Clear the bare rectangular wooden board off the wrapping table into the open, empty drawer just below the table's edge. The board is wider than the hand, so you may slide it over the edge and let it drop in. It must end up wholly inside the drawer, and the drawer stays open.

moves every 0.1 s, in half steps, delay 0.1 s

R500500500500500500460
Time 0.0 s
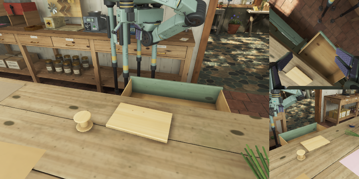C533 R491553442500600500586500551120e575523454

R501500485497504499460
R505500463496510499460
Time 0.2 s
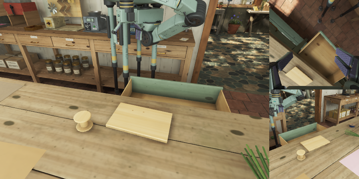C533 R491553442500600500586500550117e575523454

R506504441493516498460
R508506422489520497460
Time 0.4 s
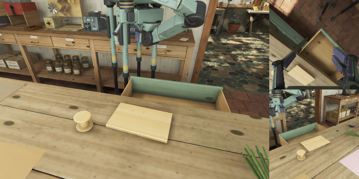C533 R491553437501600498589500546103e574524453

R510510408487524498462
R510512402485526499500
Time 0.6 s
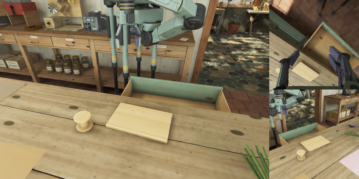C533 R492553427501600494592501539084e573526451

R512516395482528497500e494524483
R510518398482528497500e496520487
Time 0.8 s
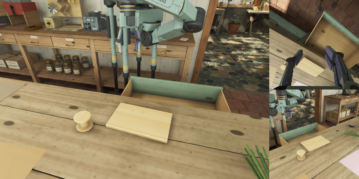C533 R493555416501599488596503529066e572529448

R510522396482528497500e495524485
R510524396482528497500e495526485
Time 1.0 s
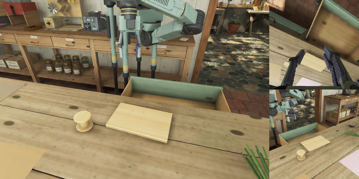C533 R494557405500598483598503518060e572532447

R512526397482528497500e496526487
R512528401482526497500e496526487
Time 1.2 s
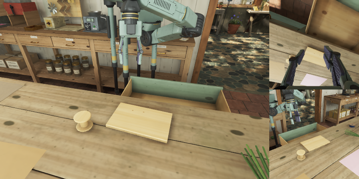C533 R496560393499597477600503507060e571535445

R510534398482528497500e495530485
R509536400482528497500e495530485
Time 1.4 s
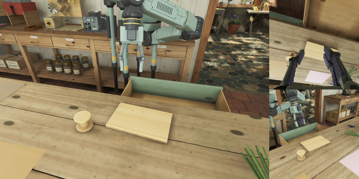C533 R497563382497596472600502497060e570538443

R510540402482528497500e495536485
R508542405482528497500e496536487
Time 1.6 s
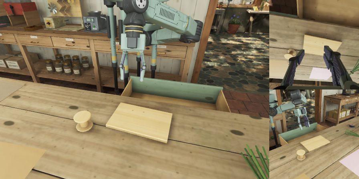C533 R498567372495594467599500486060e569541442

R508548405482528497500e496536489
R509550406482528497500
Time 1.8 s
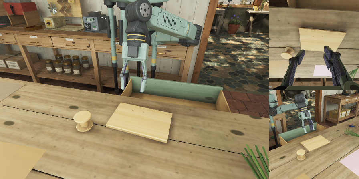C533 R499572361492592462597498475060e568545440

R508550417484526497500
R508550428485524499500
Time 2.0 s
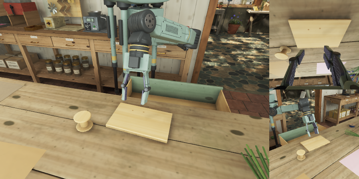C533 R500578351489590458594495466060e567549438

R506544443487518500500
R504532461491512499500
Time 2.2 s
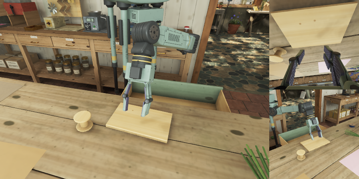C533 R501583344486588455590493458060e566554437

R501518478494508500500
R499508492
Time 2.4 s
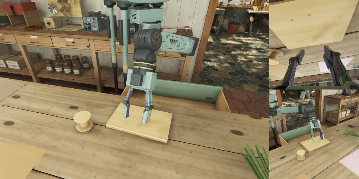C533 R501586340485587454589492455060e565557436

hold
hold
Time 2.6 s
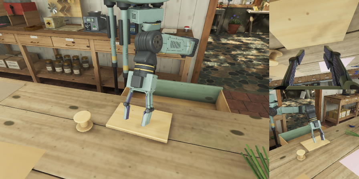C533 R501587340484587453588492454060e566558436

R494512487
R490526476
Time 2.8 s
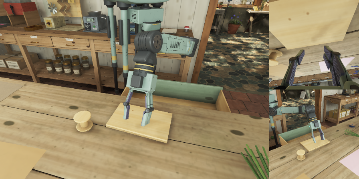C533 R501587339484587453588492454060e566558436

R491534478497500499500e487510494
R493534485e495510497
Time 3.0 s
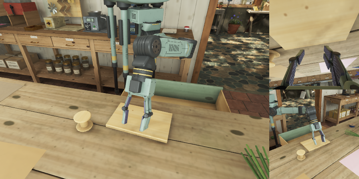C533 R500591336484587453588492454060e563559435

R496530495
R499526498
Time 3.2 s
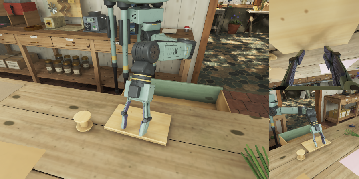C533 R499594335484586452588491454060e563560434

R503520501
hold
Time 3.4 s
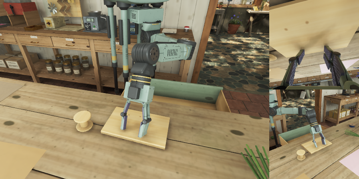C533 R499594335484586451588491454061e563561434

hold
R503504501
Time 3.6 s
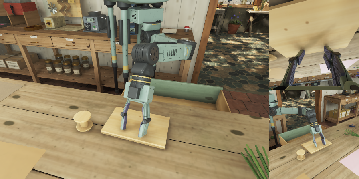C533 R499594335484586451588491454061e563561435

R502488499
R496480489
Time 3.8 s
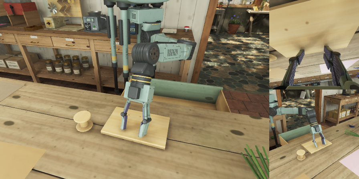C533 R499594335484586452588491454060e563561435

R491478480
R490496476
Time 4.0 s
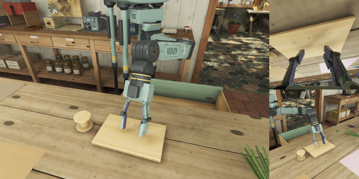C533 R498592333484586452588491454060e561560434

R491514478
R494526489
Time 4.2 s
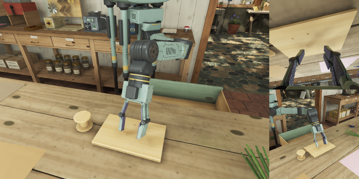C533 R497592331484586452588491454060e558559433

R499528496
R500518500
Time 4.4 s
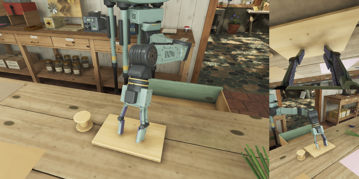C533 R497594330484586452588491454060e556561432

hold
hold
